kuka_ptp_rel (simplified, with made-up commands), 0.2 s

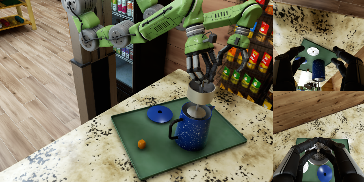R joints -12 22 74 32 120 120 -104, 697 -151 308, 53 -22 -82, -38 -92 0, 0, tips 18 -8 146, 18 5 146, -18 10 147, -18 -12 147. L joints 10 37 45 33 138 153 -60, 648 215 191, 3 -34 -94, 100 8 0, 77, tips 18 47 147, 18 -46 147, -18 -46 147, -18 46 147. Torso joints 827. Base. Camera 962 -796 730, -54 60 -59, 74 68 2

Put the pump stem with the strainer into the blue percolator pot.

R: PTP_REL {A1 0.03, A2 -4.14, A3 -1.90, A4 3.36, A5 2.22, A6 -3.80, A7 2.97}
R: SET_thumb({thumb_x 0.0, thumb_y -1.6, thumb_z -0.1})
L: PTP_REL {A1 0.01, A2 0.05, A3 -0.07, A4 -0.01, A5 0.03, A6 -0.04, A7 0.02}
L: GRIP(77.9)
